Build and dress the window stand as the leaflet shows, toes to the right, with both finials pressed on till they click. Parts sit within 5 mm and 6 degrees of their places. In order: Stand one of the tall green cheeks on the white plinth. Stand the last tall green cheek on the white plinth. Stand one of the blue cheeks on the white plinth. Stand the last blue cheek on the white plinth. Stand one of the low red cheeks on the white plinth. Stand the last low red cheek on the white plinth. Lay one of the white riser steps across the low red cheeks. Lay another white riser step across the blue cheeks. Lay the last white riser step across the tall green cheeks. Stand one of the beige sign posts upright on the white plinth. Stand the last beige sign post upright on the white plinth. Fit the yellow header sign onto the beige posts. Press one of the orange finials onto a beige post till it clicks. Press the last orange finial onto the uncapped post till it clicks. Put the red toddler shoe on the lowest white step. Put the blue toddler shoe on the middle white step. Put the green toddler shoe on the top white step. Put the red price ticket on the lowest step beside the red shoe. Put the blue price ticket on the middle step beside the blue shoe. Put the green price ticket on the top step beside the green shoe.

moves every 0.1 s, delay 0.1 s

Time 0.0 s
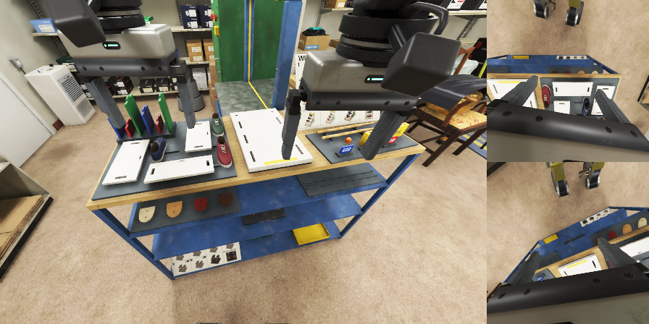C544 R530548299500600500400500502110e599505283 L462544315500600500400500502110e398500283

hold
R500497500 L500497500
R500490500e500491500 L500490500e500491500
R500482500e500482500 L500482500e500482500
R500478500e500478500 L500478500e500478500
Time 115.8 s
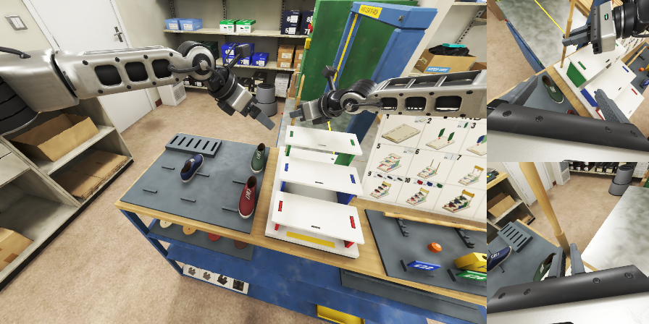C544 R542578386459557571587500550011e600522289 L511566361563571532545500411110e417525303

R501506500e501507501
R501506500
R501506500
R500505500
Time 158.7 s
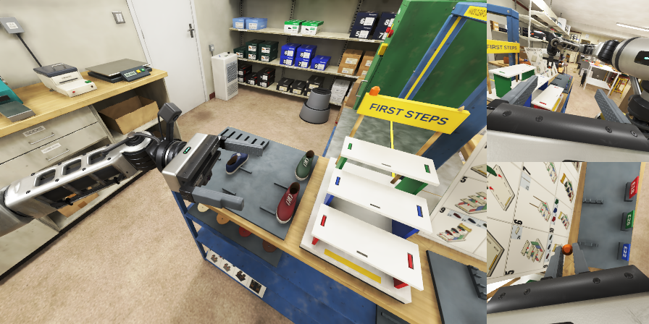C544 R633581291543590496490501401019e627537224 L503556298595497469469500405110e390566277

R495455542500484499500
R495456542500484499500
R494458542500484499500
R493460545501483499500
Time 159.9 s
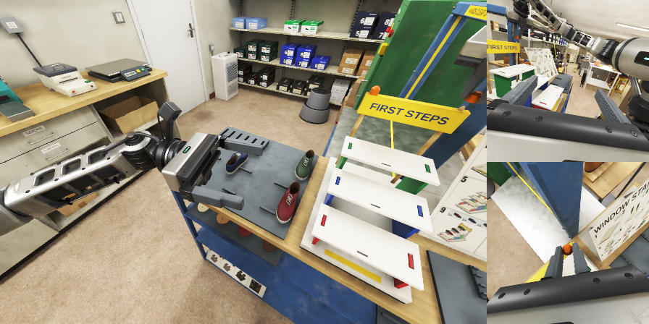C544 R625545343543587524548500412019e619522264 L503556298595497469469500405110e390566277

R500505500500500500500
hold
hold
R500501500
R500502500
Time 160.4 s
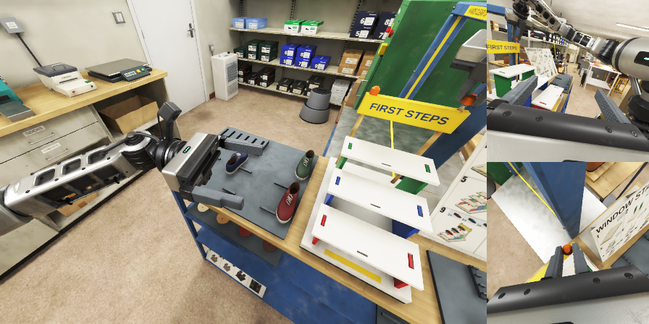C544 R625546343543587524548500412019e619522264 L503556298595497469469500405110e390566277

R500504499
R499504499
R499504500
R500505500
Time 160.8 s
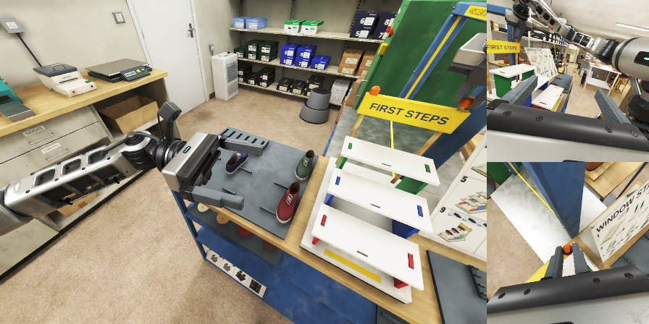C544 R624548342543587524548500412019e620523264 L503556298595497469469500405110e390566277

R500506500
R500506500
R500506500
R500506499
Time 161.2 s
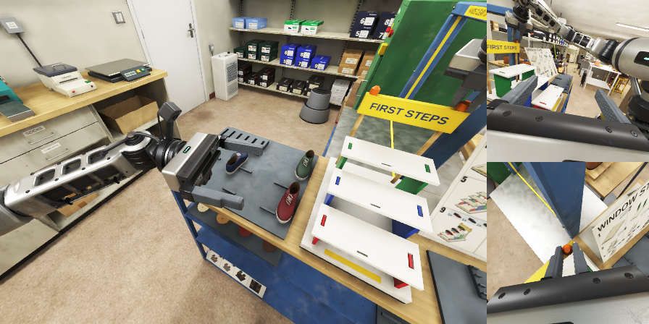C544 R624550343544587524548500412019e620524263 L503556298595497469469500405110e390566277

R500508500
R501511500
R501513500
R502515500
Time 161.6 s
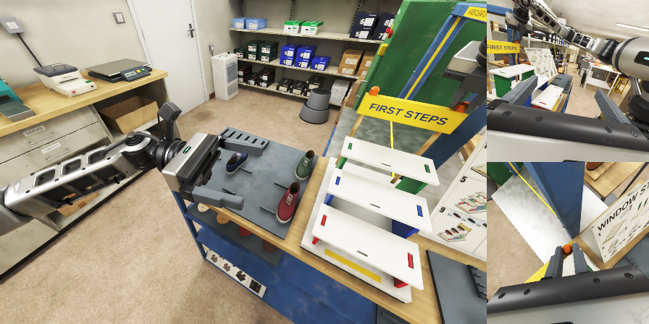C544 R624550343544586525548501412019e621524263 L503556298595497469469500405110e391566277

R502517501
R502502502499500500500
R502502501498500501500
hold
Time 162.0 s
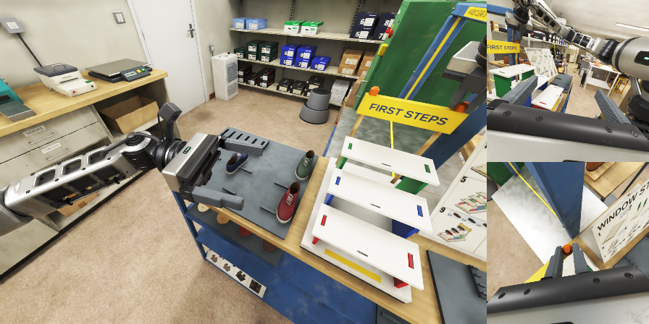C544 R624550343544586525548501412019e620524263 L503556298595497469469500405110e390566277

hold
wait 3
R500500500
hold
hold
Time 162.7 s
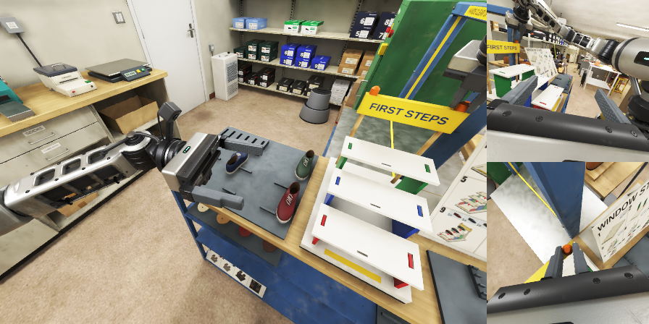C544 R624550342544586524548500412019e620524263 L503556298595497469469500405110e390566277

hold
R500500500500500500513 L493504503505500504460
R500499500500500500540 L484510506510500510460
R496494498499500501540 L474515509517501516460
R492488496499499501540 L466520512522503520484
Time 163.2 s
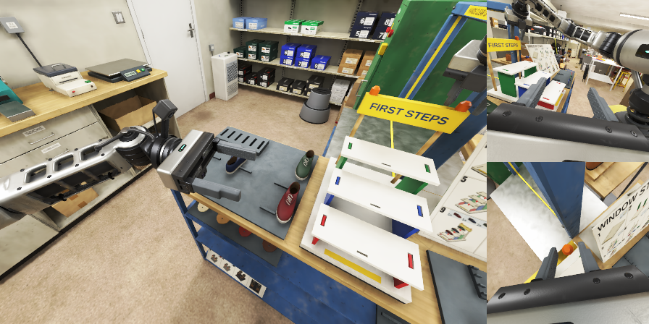C544 R624550342544587524548500412064e620523263 L498559300594510469468507406057e386560276

R488487496500496501540 L460522514524505523500
R483491496500492501516 L458523514525507525500
R472495496501484502500 L457522515525509526500
R460497495502477502500 L456522516523511526500
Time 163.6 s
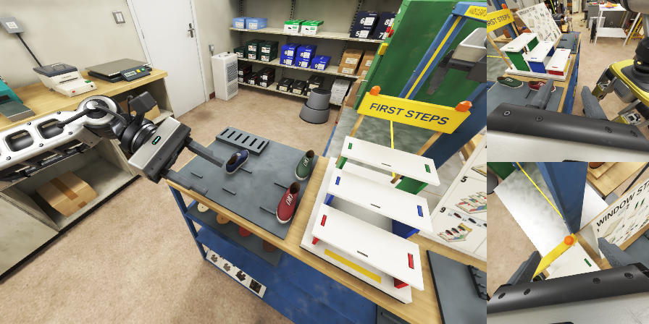C544 R617545341540587528556501417110e620523262 L481569306581552473454528416054e382549275

R452499495503472501500 L455522516522512526500
R449500496505470500500 L455521516521514526500e499485502
R448500497506469499500 L454520516519516527500e501487504
R448501497508469498500 L454519516517516528500e502489505
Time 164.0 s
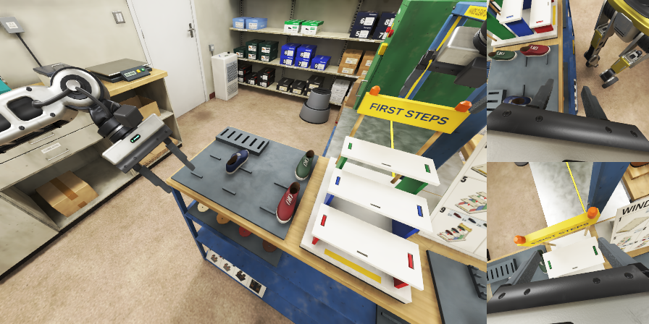C544 R596545339523585547585505448110e622524258 L461578314549586484427530438054e381543275

R449502498509471497500 L455518516515516528500
R453502498509473495500 L458515515512516526500
R462501498508479495500 L468512511508514521500
R474501499507486497500 L478509507505510515500
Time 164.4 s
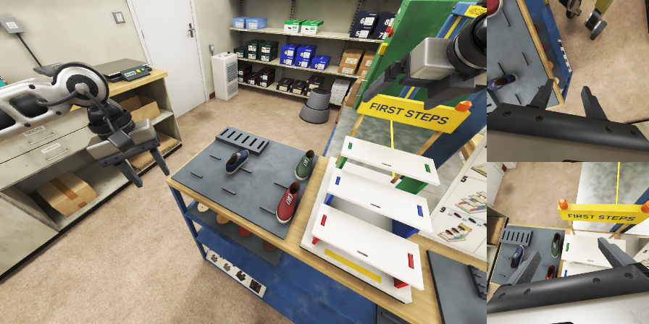C544 R575545338505577564599503489110e623526257 L441585321510599496408507462054e382540277

R487501500504493499500 L490504504503505508500
L497501501
R500500500
hold
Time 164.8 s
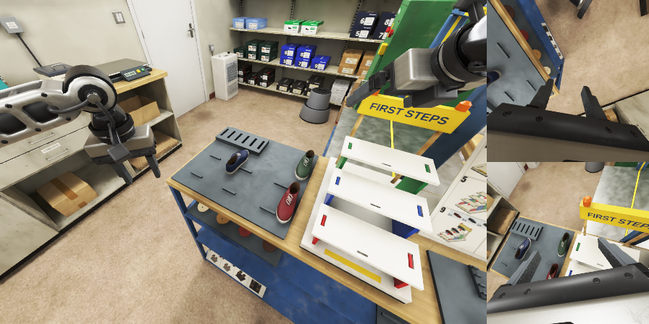C544 R570545338501574568600501498110e623526257 L437586322499600500405499468054e382540277

hold
B500500495
B500500485
L501500500 B500500474
R501500499 B500500464
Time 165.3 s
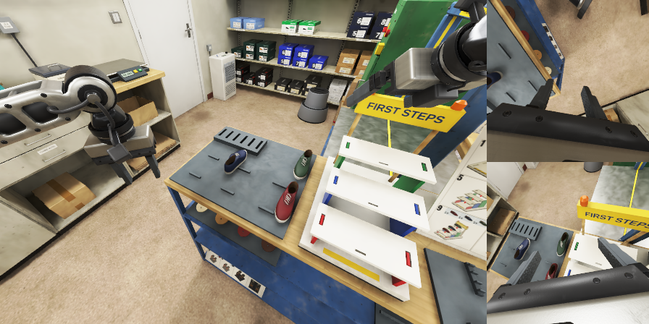C544 R570545338501574568600501498110e623526256 L437587322499600500405499468054e383540279

L501500500 B500500456
L501500500 B500500447
B500500440
R501501500 L501500501 B500500433
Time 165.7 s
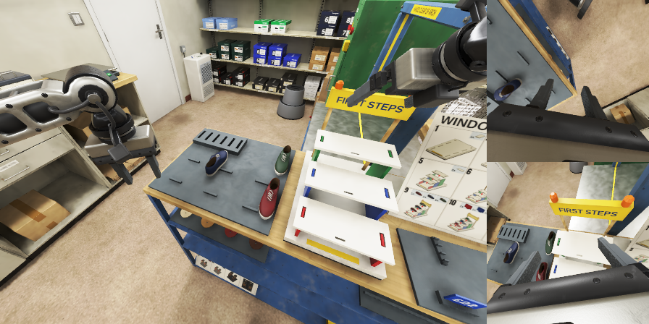C544 R570545337501574568600501498110e624526254 L438587322499600500405499468054e384540280

B500500429
R501500499 B500500425
B500500423
B500500422
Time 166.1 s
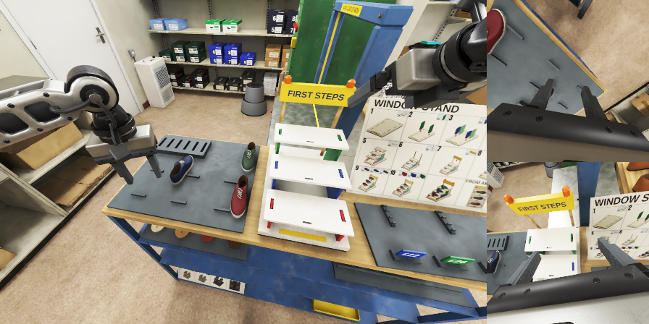C544 R570545337501574568600501498110e624526253 L438587322499600500405499468054e384540281

B500500422
B500500424
B500500429
B500500434
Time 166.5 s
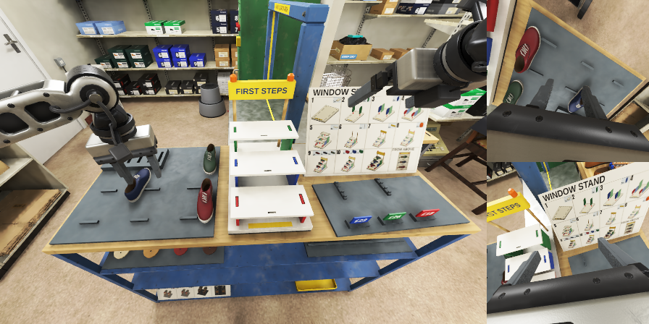C544 R570545337500574568600501498110e624526253 L438587322499600500405499468054e384540281

B500500439
B500500446
R499500501 B500500455
L499500499 B500500465
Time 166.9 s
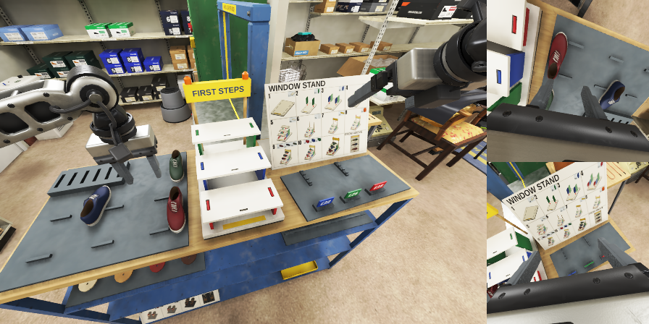C544 R570545337500574568600501498110e623526255 L438587322499600500405499468054e383540279

B500500474
B500500484
R499500500 L499500500
hold
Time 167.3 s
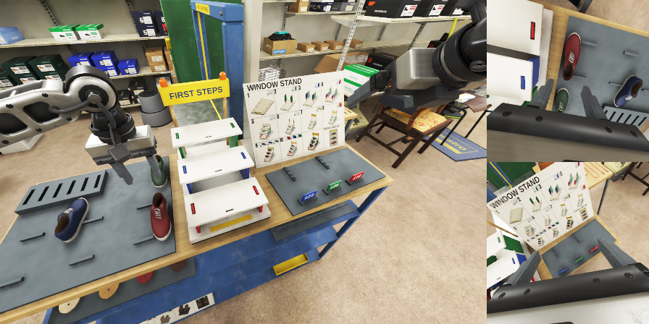C544 R570545338501574568600501498110e623526257 L437587322499600500405499468054e382540277

hold
hold
hold
L500510499
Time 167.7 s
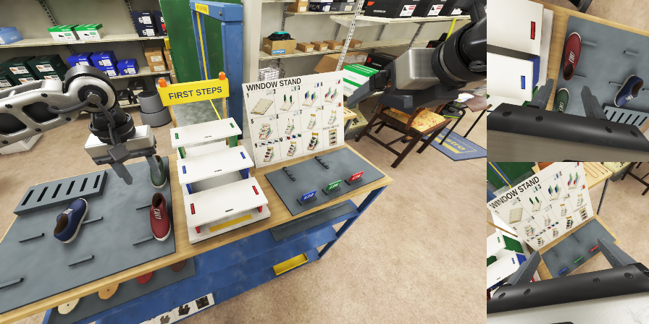C544 R570545338501574568600501498110e623526257 L437587322499600500405499468054e382540277

L499520499
L499525499
L499525498
L499518498
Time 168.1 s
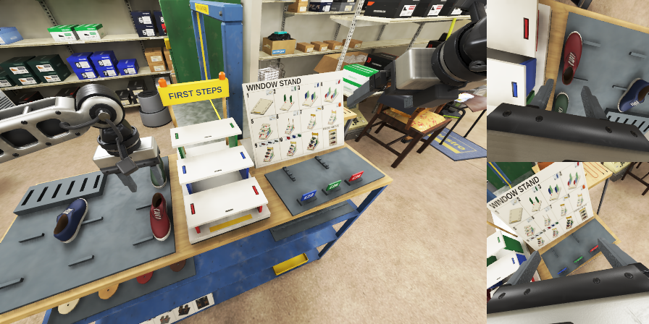C544 R570545338501574568600501498110e623526257 L437597322499600499405499468054e382544276

L500510500500499500500
hold
L500501500
hold
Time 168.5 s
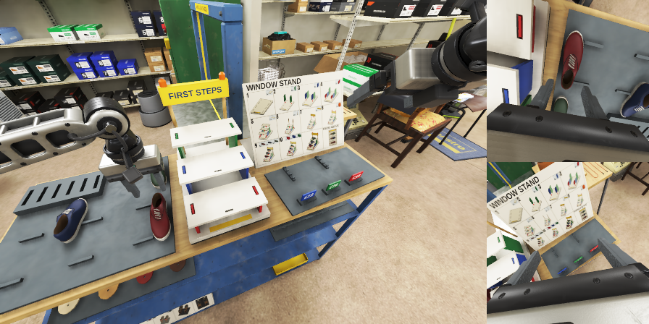C544 R570545338501574568600501498110e623526257 L437599321499600499406499467054e382545276

hold
L500508500
L499518500
L499526500
L499530500501499501500
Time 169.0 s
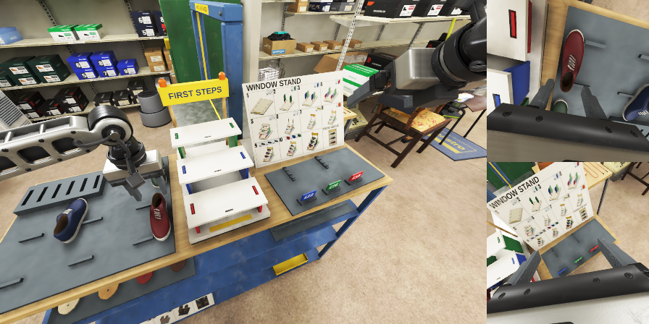C544 R570545338501574568600501498110e623526257 L436606321499600499406499467054e382547275

L499529500
L499524500500500500500
L500515500
L500508500500500500460
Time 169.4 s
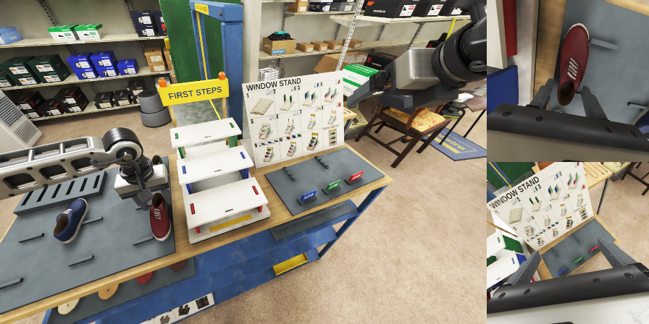C544 R570545338501574568600501498110e623526257 L436617321499600500406498467054e383551275

L500504500500500500460
L500502500500500500460
L500502499500500500490
L500502499500500500490
L500502499500500500490
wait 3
L500497499
L500491499500499500500
